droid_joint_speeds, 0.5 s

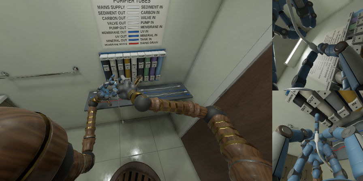R joints 17 66 -88 131 5 -71 -109, 572 262 1165, 67 70 -26, -24 -13 -96, 40, tips 0 -30 179, 30 0 179, 0 30 179, -30 0 179. L joints 87 12 -61 99 139 -77 -82, 602 332 1126, 37 -67 65, 31 -57 -76, 7, tips 0 13 178, 115 0 177, 0 -14 178, -115 0 177. Torso joints 338. Base. Head 15 44. Camera 115 23 1587, 69 19 -70, 26 -97 0

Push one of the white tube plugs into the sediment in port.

[-0.08, -0.04, -0.02, -0.07, -0.10, -0.02, 0.03, 0.82, 0.000, 0.005, -0.001, -0.006, 0.000, -0.002, 0.000, -0.006, -0.002, 0.006, 0.000, -0.002, 0.00, 0.00, 0.00, 0.00, 0.00, 0.00, 0.00, 1.00, 0.000, 0.000, 0.000, 0.000, 0.000, 0.000, 0.000, 0.000, 0.000, 0.000, 0.000, 0.000, 0.000, 0.000, 0.000, 0.000, 0.00, 0.00]
